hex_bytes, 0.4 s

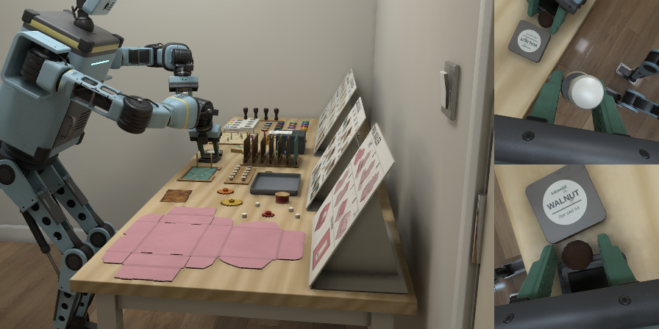R -141 514 2246, 12 89 45, 97 -1 -24, 46. L -239 356 2348, 9 88 -46, -98 0 -21, 32. Base. Camera 533, 0 24 97, 100 0 0

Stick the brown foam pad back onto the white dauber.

8097F382480080080094E800800800800800800C47800800800
